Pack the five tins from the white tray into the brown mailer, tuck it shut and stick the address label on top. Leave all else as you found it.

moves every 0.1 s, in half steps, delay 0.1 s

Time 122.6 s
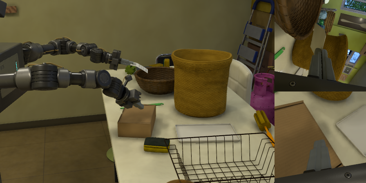C520 R497677662559564549580462453000e401618599 L487657781597525496525403498000e376641838

L499508386498504501500
L499510386
L497512384501504502500e575514433
L496514385e574510426
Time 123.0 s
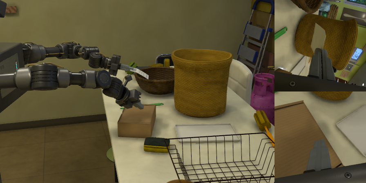C520 R497677662559564548580462453000e401618599 L486659758596526494526403499000e391645827

L496514385501504502500
L495516384500504503500
L494516386500502503500
L495518388500502503500e557528399
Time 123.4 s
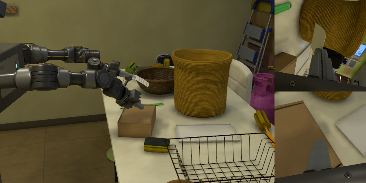C520 R497677662559564549580462453000e401618599 L486662734596527491527404497000e406649811

L495520388500504503500e547524399
L494522386e541524399
L494524386501504502500e532518403
L494524386501504502500e528506404
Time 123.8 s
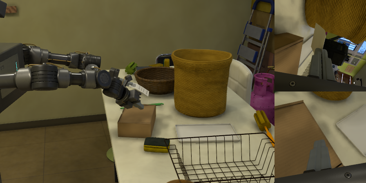C520 R497677662559564549580462453000e401618599 L485667707595529489529404496000e418655785

L493524388500504503500e526498402
L494524389500504503500
L494524396
L494520416
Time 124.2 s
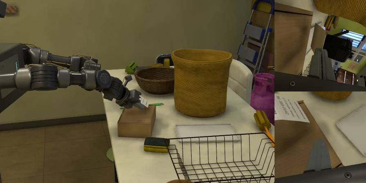C520 R497677662559564549580462453000e401618599 L484672687594530487530405496000e422654770

L495514441501502502500
L498506471
L498504491498502501500
hold
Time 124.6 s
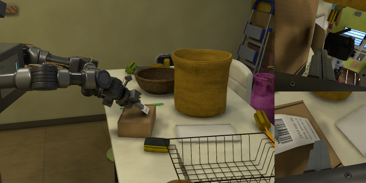C520 R497677662559564549580462453000e401618599 L484674677594531486531405495000e424653758

hold
hold
L496514501
R500500503 L493528500
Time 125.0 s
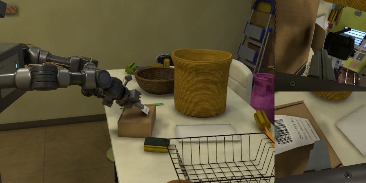C520 R497677662559564549580462453000e401618599 L484675677594531486531405496000e424653758

R506506518 L491538502
R514512535 L491540502
R524520555 L491540502
R528526564 L493532500
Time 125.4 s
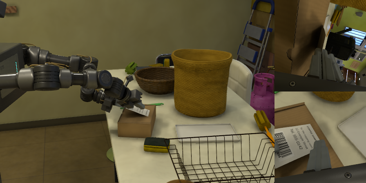C520 R499679667559564549580462453000e402619603 L482682677594531486531405496000e424652759

R520538550 L496520501
R510540523
R502536506
R500524500
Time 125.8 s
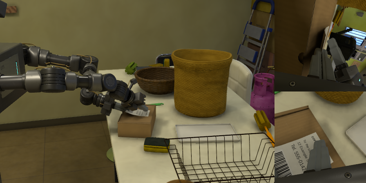C520 R502686675559564549580462453000e405626614 L481686677594531486531405496000e424651758

R499514498
hold
L499500498
hold
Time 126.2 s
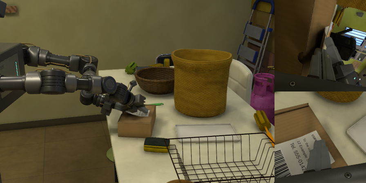C520 R502688675560564549579462453000e405628614 L481686677594531486531405496000e424651758

hold
L499498498500500500513
R500508500 L496496498
L481494502
L466492508
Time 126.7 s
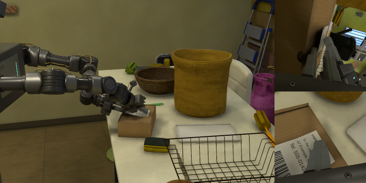C520 R502688675560564549579462453000e405628614 L479685677594531486530405495013e424653758

L463480523
R500506500 L464460535500500500537
R496498501 L468442547
R488490501 L474430555
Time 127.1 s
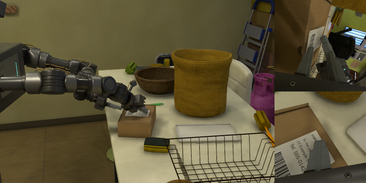C520 R502688675560564549579462453000e405628614 L472679682594531486531405495034e421661763

R464492505 L482424559
R443494508 L487426555
R448506507 L493440543
R472514503 L497458530
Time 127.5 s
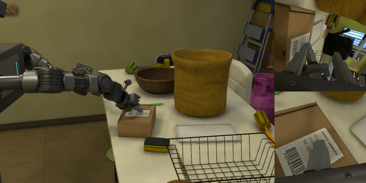C520 R494687677559564548580462453000e404624608 L469665694594532485531405495050e411682766

R493516500 L502478516
R500508500 L502492506
R498498501
R490490503
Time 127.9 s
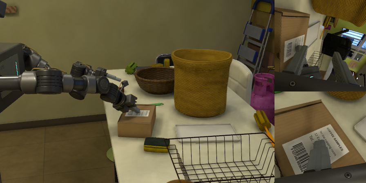C520 R492688677560564549579462453000e404624606 L469661696594531486531405495050e408687764

R465490507
R443494508
R450508507
R474516502
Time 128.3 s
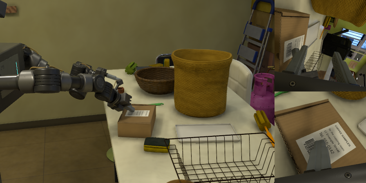C520 R483687678560564548580462453000e402622601 L469661696594531486531405495050e408687764

R491516502
R500504500
R500488500
R499468498498498501540
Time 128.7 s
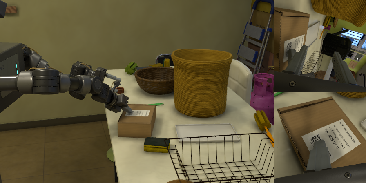C520 R482688678560564549580462453000e402622600 L469661696594531486531405495050e408687764

R492440483500500500540
R485428464500500500540
R475428441500500500540
R467438427500500500534e462450433
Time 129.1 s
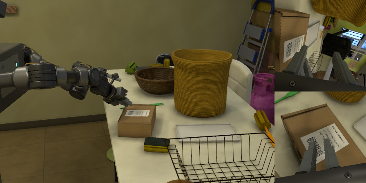C520 R480676673559564548580462453024e400615596 L469661697594531486531405496050e408687764

R466446423e457456430
R470452427e457464437
R476464445
R484474462
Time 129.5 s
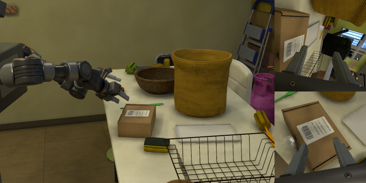C520 R474665658560564548579461453050e391606582 L469661696594531486531405495050e408687764

R491486482
hold
hold
hold
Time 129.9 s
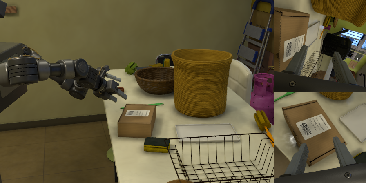C520 R472663654559564549580462453050e388604577 L469661696594531486531405495050e408687764

hold
hold
hold
hold
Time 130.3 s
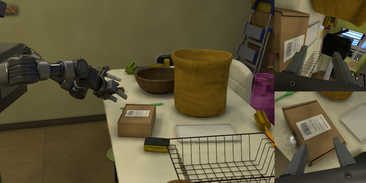C520 R472663654559564549580462453050e388604577 L469661696594531486531405495050e408687764

R500500500
hold
hold
hold
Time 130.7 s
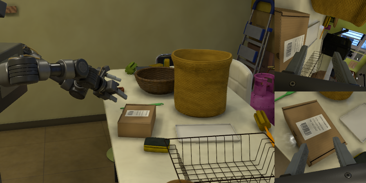C520 R473663655559564549580462453050e388604577 L469661696594531486531405495050e408687764

done
